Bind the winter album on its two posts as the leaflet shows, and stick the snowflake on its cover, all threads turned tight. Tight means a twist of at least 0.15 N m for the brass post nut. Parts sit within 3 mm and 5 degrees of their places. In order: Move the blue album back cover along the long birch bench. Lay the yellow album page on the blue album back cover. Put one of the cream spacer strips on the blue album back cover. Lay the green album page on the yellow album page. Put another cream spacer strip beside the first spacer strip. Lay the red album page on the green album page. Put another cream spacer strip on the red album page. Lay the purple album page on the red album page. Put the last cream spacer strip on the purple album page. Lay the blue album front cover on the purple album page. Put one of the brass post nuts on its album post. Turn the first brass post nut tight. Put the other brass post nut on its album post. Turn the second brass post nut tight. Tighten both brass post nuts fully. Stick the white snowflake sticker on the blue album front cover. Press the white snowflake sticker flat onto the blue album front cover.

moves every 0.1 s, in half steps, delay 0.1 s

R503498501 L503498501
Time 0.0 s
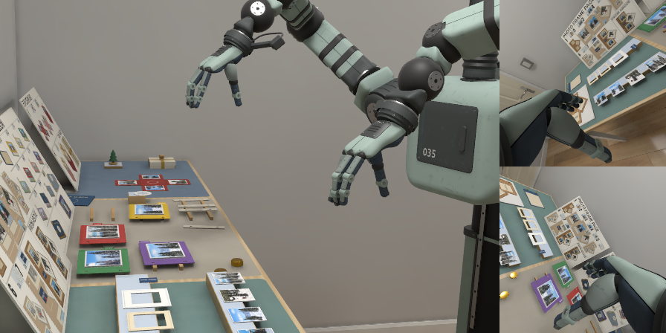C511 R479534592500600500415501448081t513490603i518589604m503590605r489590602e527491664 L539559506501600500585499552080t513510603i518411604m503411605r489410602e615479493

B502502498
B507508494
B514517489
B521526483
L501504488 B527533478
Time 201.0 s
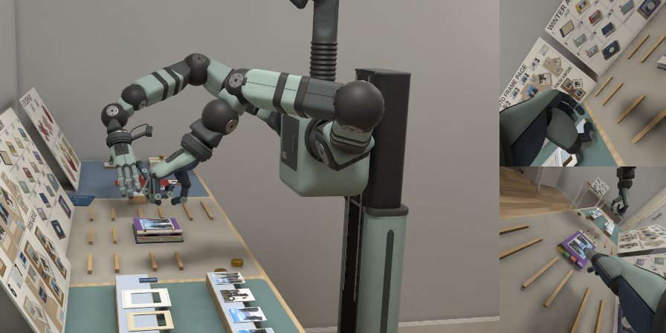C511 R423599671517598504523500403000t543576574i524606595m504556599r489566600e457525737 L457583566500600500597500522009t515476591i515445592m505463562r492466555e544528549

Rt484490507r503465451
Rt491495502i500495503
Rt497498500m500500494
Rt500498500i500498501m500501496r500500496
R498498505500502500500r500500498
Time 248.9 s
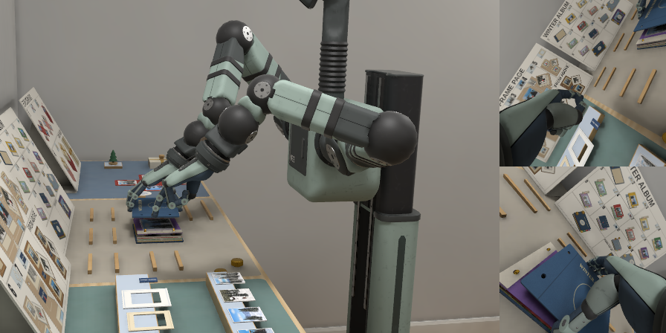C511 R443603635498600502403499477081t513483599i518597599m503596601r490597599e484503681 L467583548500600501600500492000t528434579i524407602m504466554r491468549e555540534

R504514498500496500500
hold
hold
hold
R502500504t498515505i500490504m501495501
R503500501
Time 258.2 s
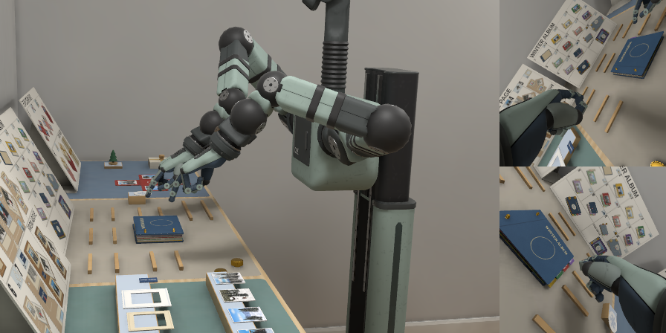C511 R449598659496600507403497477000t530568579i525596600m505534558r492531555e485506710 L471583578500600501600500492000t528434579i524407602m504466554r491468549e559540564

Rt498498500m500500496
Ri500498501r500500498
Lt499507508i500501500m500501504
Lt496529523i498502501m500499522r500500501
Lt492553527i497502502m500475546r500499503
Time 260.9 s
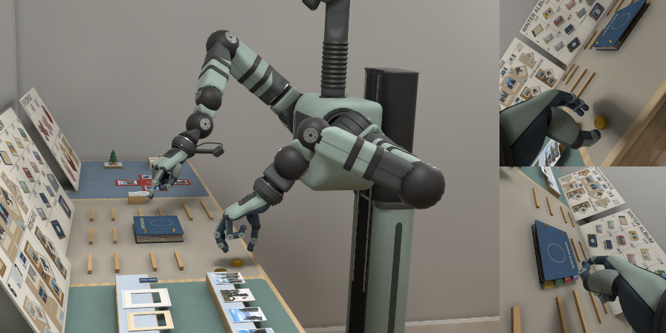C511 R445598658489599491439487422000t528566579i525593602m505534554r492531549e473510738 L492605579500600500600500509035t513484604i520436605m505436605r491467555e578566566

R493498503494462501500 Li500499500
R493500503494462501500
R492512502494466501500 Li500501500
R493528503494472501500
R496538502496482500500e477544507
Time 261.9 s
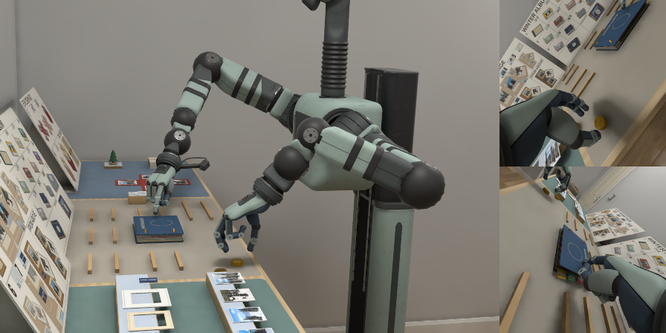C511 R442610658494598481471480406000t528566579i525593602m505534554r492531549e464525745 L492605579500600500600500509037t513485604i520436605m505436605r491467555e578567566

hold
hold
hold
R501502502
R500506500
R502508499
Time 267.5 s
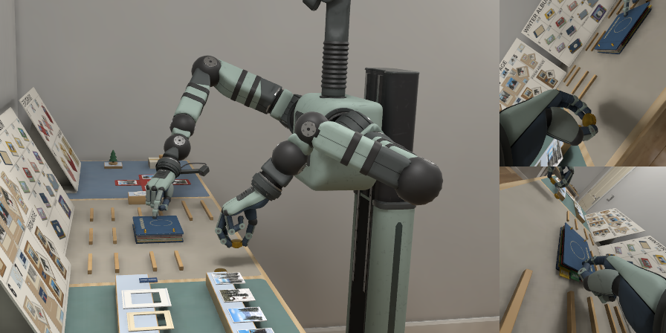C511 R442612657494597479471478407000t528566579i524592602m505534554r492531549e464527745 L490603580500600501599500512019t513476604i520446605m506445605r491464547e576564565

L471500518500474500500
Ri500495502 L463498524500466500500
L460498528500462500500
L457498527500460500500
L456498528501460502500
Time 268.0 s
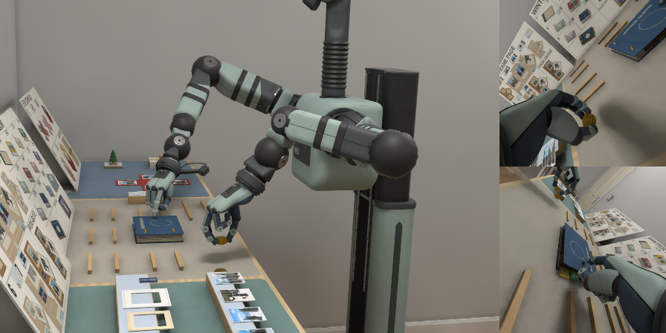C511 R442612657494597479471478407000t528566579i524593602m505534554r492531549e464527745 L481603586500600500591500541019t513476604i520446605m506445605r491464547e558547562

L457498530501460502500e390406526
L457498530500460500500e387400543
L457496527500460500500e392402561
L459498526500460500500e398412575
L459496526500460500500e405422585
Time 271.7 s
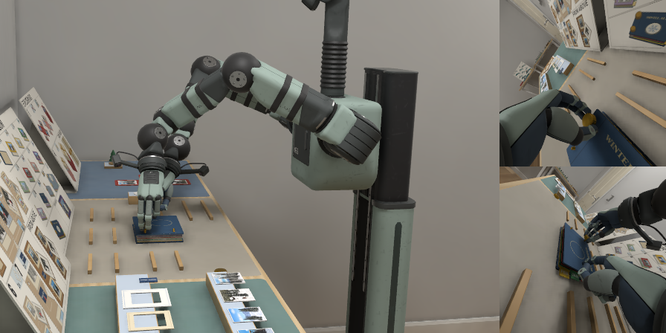C511 R442612657494597478471477407000t528566579i524592602m505534554r492531549e464527745 L440605614500600500487500599019t513476604i520446605m506445605r491464547e491520635

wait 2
Ri499493503 L501502497498500501500
hold
L502504499
L502504499
Ri499494502
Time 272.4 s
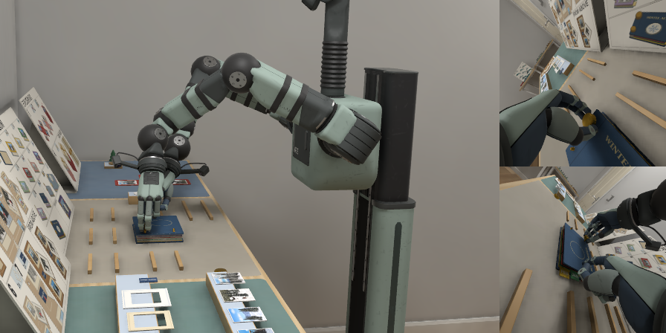C511 R442612657494597478471477407000t528566579i524592602m505534554r492531549e464527745 L440606614500600500487500599019t513476604i520446605m506445605r491464547e490521635

L501502497
L501502497
L502504499
Ri500493502
L502504499
hold
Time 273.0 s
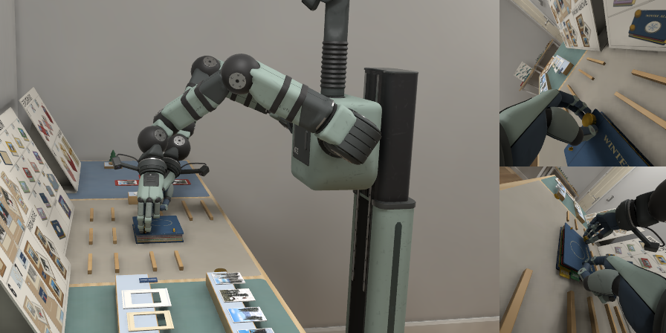C511 R442612657494597478471477407000t528566579i524592602m505534554r492531549e464527745 L440607614500600499487501599018t513477604i520446605m506445605r491464547e490521635

L502500499
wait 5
L501500497500546500500
L501500497500594500500t502485496i499508498m499506498
L504498498500614500500t502483495i499509498m499507498
L502500499500614500500t501482494
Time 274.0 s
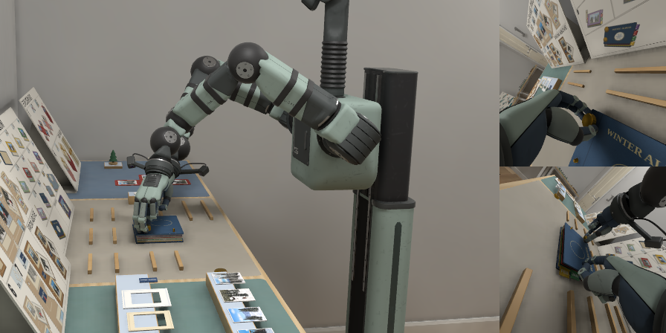C511 R442612657494597478471477407000t528566579i524593602m505534554r492531549e464527745 L440607614501600499539500592018t514476604i521446605m505446604r491464547e497511627

R501512502 L499500498500616500500i498510497
L499500498501616502500m500507497
Ri499492503 L501500497501614502500t501483495
L501498497500612500500t501483495
L502498499500612500500
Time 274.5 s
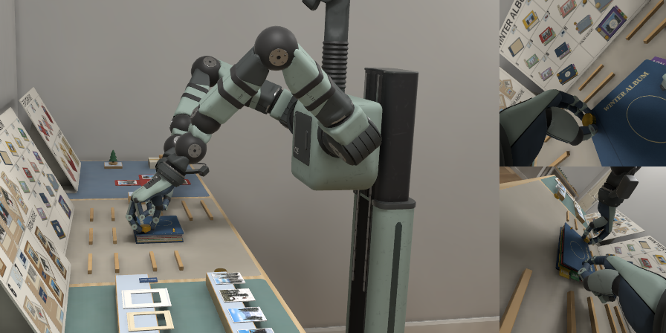C511 R442612657493597478471477407000t528566579i524592602m505534554r492531549e464527745 L440607614501600499599499514017t513476604i520446606m505446605r491464547e511506603

L500498500500616500500
L499498498500616500500
L501498497500616500500
R502510504 L501498497499616503500
L502498499498616501500
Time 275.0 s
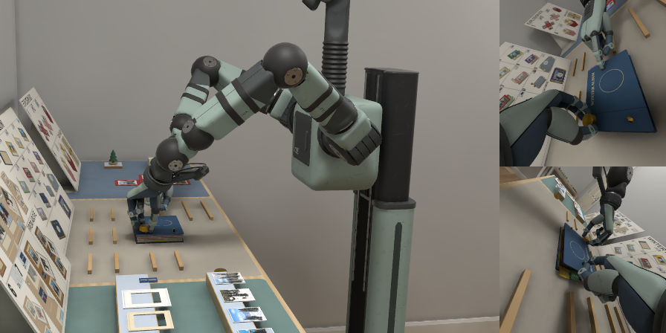C511 R442612657493597478471477407000t528566579i524592602m505534554r492531549e464527745 L440607614500600500562500422017t513476604i520446606m505446605r491464547e511516592

Ri499493502 L502498499498616501500
L502498499499616498500
L501498497499614498500
L502500499497614499500
L502500499498614501500e443584552
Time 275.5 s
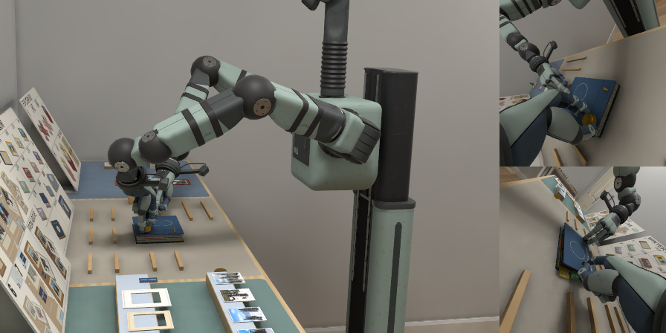C511 R442612656494597478471477407000t528566579i524592602m505534554r492531549e464527745 L440607614500600500463500407017t513475604i520445606m505445605r491464547e495535599

L502500499497608499500t500487496i498509497m500506498
L503498501499572498500t500495499i499504499m500503499
L504498500499528498500t501500500i500499500m500501500
R504512503 Lt501500500m500499500
Lt501500500i500499500
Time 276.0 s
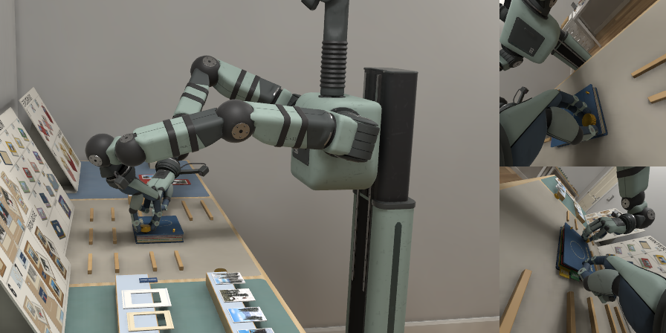C511 R442612656494597478471477407000t528566579i524593602m505534554r492531549e464527744 L440607614500600500421500439020t513477605i520444606m504444605r491464547e489544607

Lt501500500i500499500m500499500
L503500501500500500500t500502500i500497500m500498500
Lt500507500i500493500m500493500r500501502
Li500495500r500502505
Ri500491503 Lt500504500m501497500r500502506
R503510505 Lr500501505
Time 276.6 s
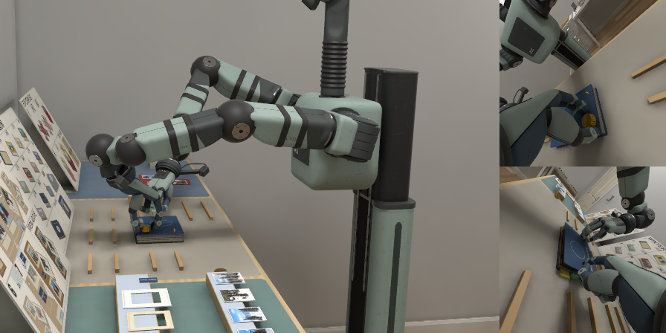C511 R442612656493597478471477407000t528566579i524593602m505534554r492531549e463527744 L440607614500600500421500439033t513483605i520438606m505437605r491466550e488544607

Lr500500504
R502512504 L503500501500494500500
L503500501500458500500
L502498499501416502500r500500501
L502498499501392502500
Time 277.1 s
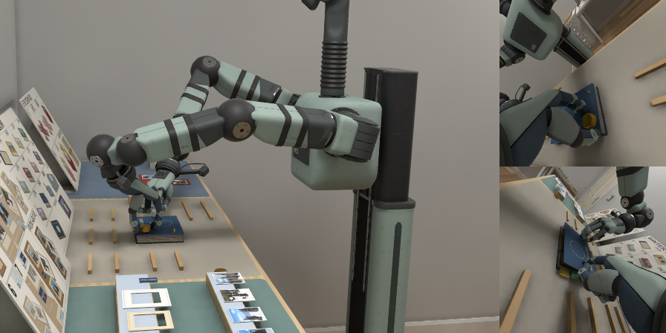C511 R442612656494597478471477407000t528566579i525593602m505534554r492531549e463527744 L440607614500600499435500424033t513484605i520438606m505438605r491466555e492539602

L503498501503386501500
Ri498490503 L502498504502384499500
L501498502502384499500
L499498503501386502500e563436474
L501498502501388502500
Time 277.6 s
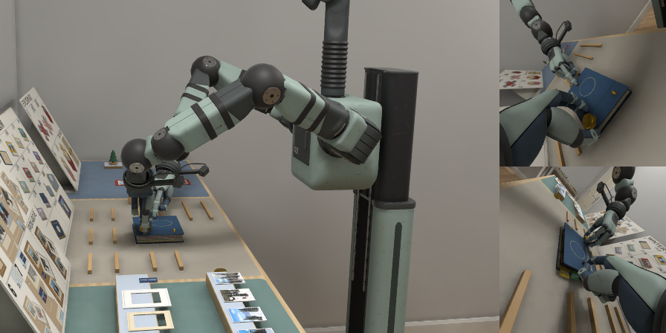C511 R442612656493597478471477407000t528566579i524593602m505534554r492531549e463527744 L440607614501600500533499406033t513484605i520438606m505438605r491466555e507519593

L501498502501386502500
L500500500500384500500
L499500503500386500500
L499498503500386500500
L498498501501388502500
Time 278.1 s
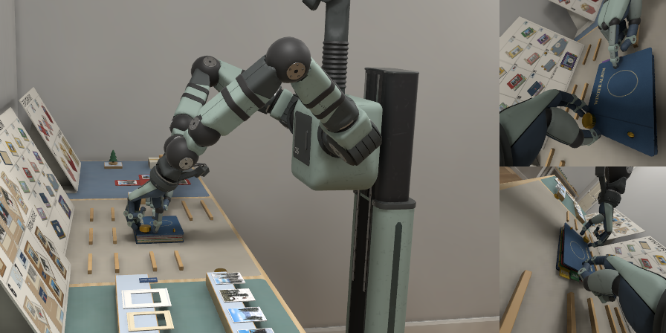C511 R442612656493597478472477407000t528566579i524592602m505534554r492531549e463527744 L440607614501600500598499481033t513484605i520438606m505438605r491466555e513508598

L498500501499390503500
Ri500491503 L499500503500388500500
L499500503500386500500
L499500503500384500500
Ri499490503 L499502503500384500500
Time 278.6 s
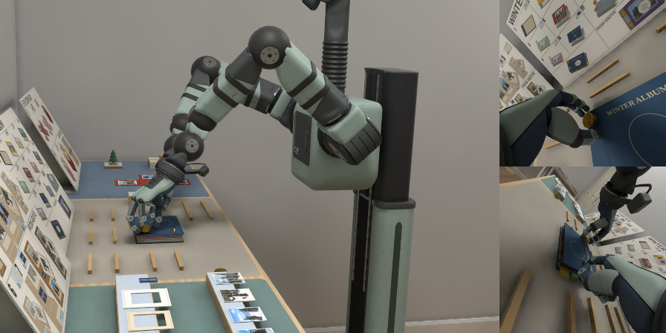C511 R442612656493597478471477407000t528566579i525593602m505534554r492531549e463527744 L440607613500600500569500573033t513484605i520438606m505438605r491466555e501508623

L499502503502382499500
L501502502502386499500
L502502504502420499500
L503502505
Ri498490503 L503500501500494500500
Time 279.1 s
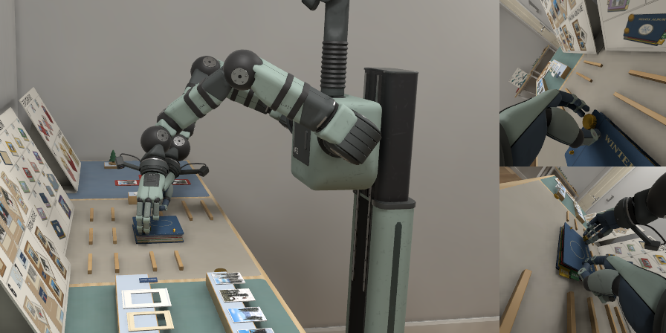C511 R442612656494597478472477407000t528566579i525593602m505534554r492531549e464527744 L440607614500600500488500599033t513484605i520438606m505438605r491466555e491520636

hold
Lt500498500i500503500m500501500
Lt500495500i500506500m500505500
Ri499489503 Lt500492500i500507500m500508500
Lt499490500i500507500m500510500
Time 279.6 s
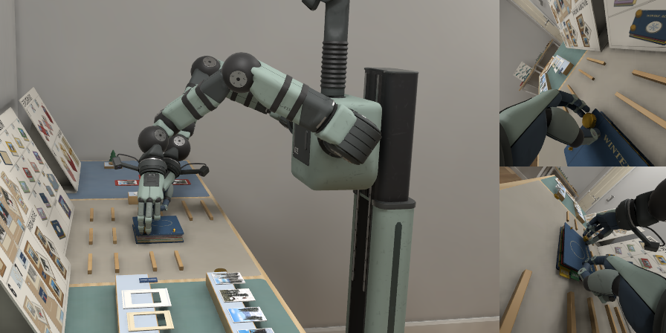C511 R442612656494597478472477407000t528566579i524593602m505534554r492531549e464527744 L440607614500600500487500599027t513481605i520442606m505441605r491466555e491521636

Lt499495500i500507500m500505500
Lt500499499i499503499m500501499
Lt501491497i499506498m500504498r500500499
Lt502484495i498508497m499507497r500500497
L501500502500502500500t501483495i499509497m499508497
L502500499500538500500t501488497i499507498m500506498
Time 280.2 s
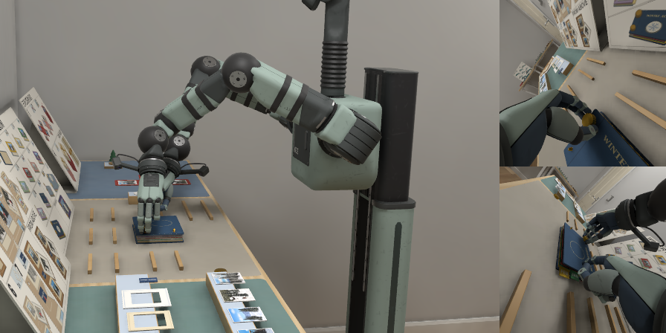C511 R442612656493597478472477407000t528566579i524592602m505534554r492531549e464527744 L440607614500600500488500599018t513476604i520446606m505445605r491466553e491521636

L502498499500582500500r500500498
L502498499500608500500r500500498e545440436
Ri498490504 L500498500500616500500t500487496r500500498
L501498502500616500500t500485495i499508497m499507497r500500498
L501498502498614501500t500486495r500499498
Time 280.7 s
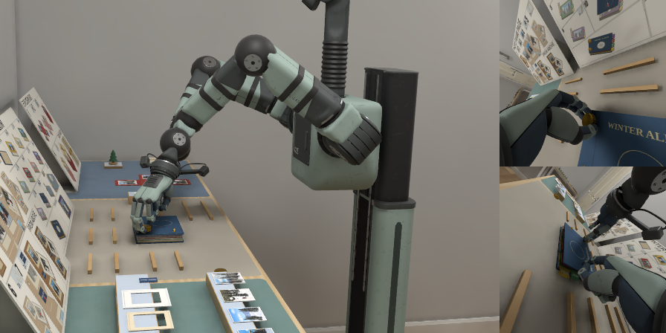C511 R442612656493597478471477407000t528566579i524592602m505534554r492531549e463527744 L440607614501600500563500578018t514476604i520446606m506445605r491466550e502507620

Ri499491503 L500498500498614501500t500488496m500506497r500499498
L500498500501612502500t500486496i498508498m500508497r500499498
R502512504 L500498500501612502500t500483495i498508498m500508497
L500498500500614500500t500484495r500499499
L499498498498618501500r500499499
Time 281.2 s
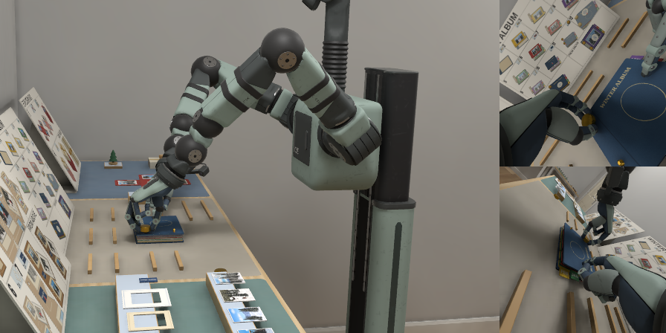C511 R442612656493597478472477407000t528566579i524592603m505534554r492531549e464527745 L440607614500600500599500489017t513476604i520447605m505445605r491465548e514509597

L499496498498618501500t500483494
L499496498500616500500
L500498500500616500500
Ri500491502 L500498500498616501500i498509497
L501498502497616499500
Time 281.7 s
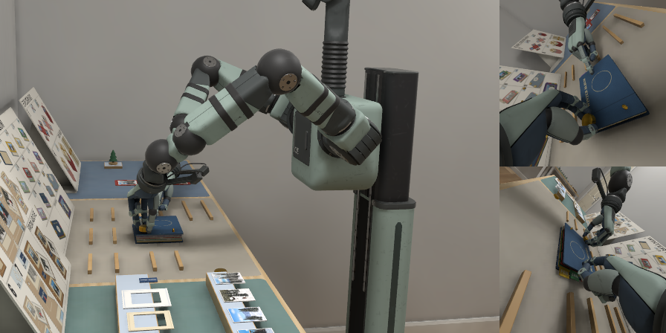C511 R442612656493597478471477407000t528566579i524592602m505534554r492531549e464527745 L440607613499600500539500408017t514475604i520446605m505445605r491464547e506521594

L501498502497616499500
R503510505i499490502 L501498502497618499500
L503498501497616499500
R503512505i499491502 L503498501496614497500t499485496i499508498e446584559
L504498503496582497500t500494498i500504499m500504498
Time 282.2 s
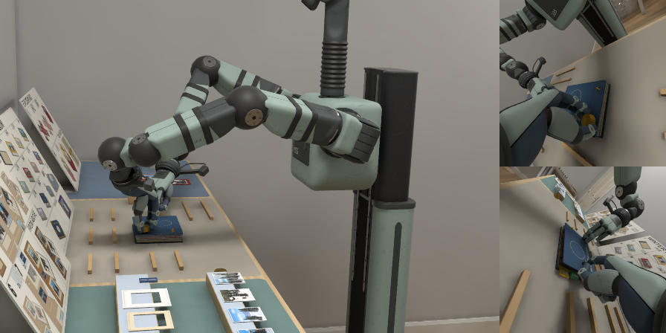C511 R442612656494597478471477407000t528566579i524592601m505534554r492531549e464527744 L440607613499600500440500420017t513475604i520446605m504445605r491464547e490542604

Ri499491503 L504498503499538498500t501500500i500499500m500501500
Ri499491503 L504498503t501500500m500499500
Lt500500499
Ri499490503 Li500499500m500499500
R503512505 Lt500501500i500498500m500498500
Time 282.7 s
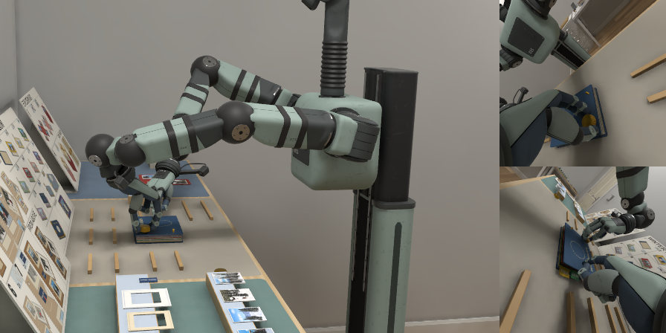C511 R442612656493597478471477407000t528566579i524592601m505534554r492531549e464527744 L440607613500600500421500439021t513478604i520445605m504444605r491464547e488545607

Ri499490504 Lt500505500i500493500m500494500r500501501
Lt500506501r500501504
Ri498489504 Lt499504500m501496500r500502505
Lr500502506
Lr500501504
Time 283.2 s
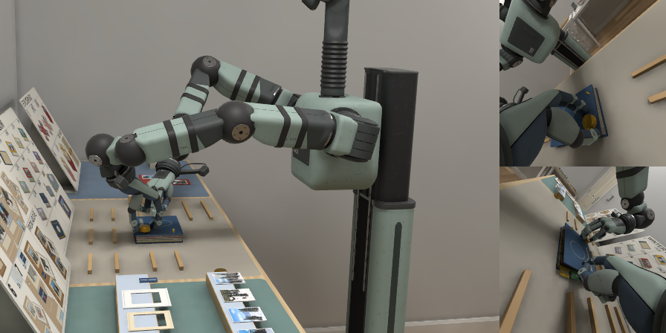C511 R442612656493597478471477407000t528566579i524592602m505534554r492531549e463527744 L440607614500600500421500439033t513484604i520438605m505438605r491466552e488545607

L503500501500498500500r500500503
L503500501500466500500
Ri499489503 L502498499500422500500
L502496499501394502500r500500501
L503498501501386502500
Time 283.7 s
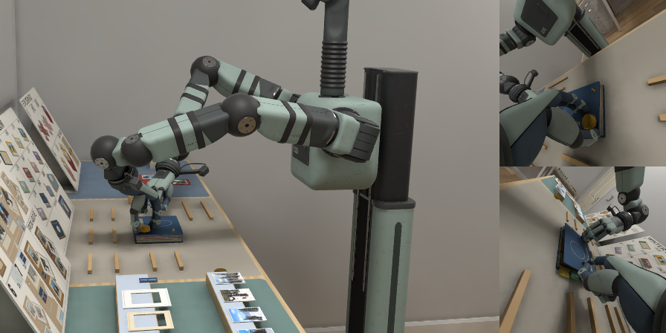C511 R442612656493597478472477407000t528566579i524592602m505534554r492531549e463527745 L440607613500600499457499410033t513484604i520438605m505438605r491466555e494536600

L502498504503386501500
L501498502503386501500e561428469
Ri500490502 L501498502503386501500
L501498502500386500500
L501498502500386500500
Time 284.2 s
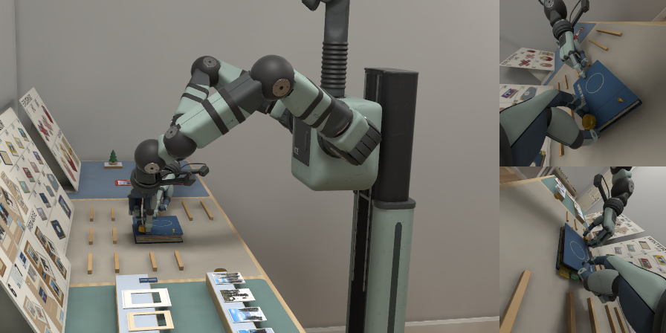C511 R442612656493597478471477407000t528566579i524592602m505534554r492531549e464527745 L440607614501600500557500418033t513484604i520438605m505438605r491466555e509517593

L501500502501386502500e534458506
Ri499489503 L499500503501386502500
L499498503500386500500
L499498503500386500500
Ri499488504 L499500503500390500500
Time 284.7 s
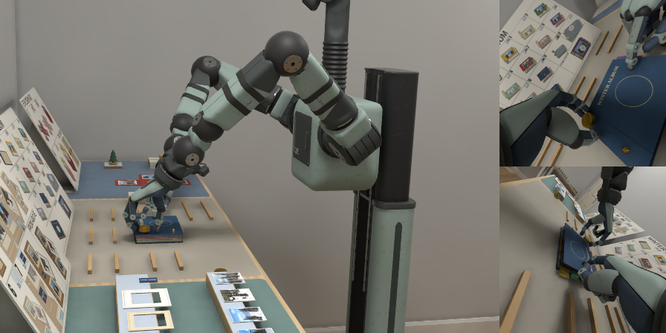C511 R442612656493597478471477407000t528566579i524592601m505534554r492531549e464527745 L440607613501600500600499507033t513484604i520438605m505438605r491466555e512506602

L498500501498390501500
Ri499489504 L499500503500388500500
L499500503500384500500
L499500503500382500500
L499502503500384500500
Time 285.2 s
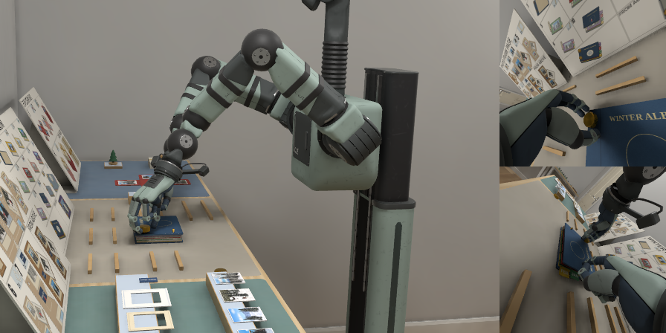C511 R442612656493597478471477407000t528566579i524592602m505534554r492531549e464527744 L440606613500600500546500589033t513484604i520438605m505438605r491466555e499509627

L501502502502384499500
Ri499489503 L502502504502414499500
L501502506500458500500
hold
hold
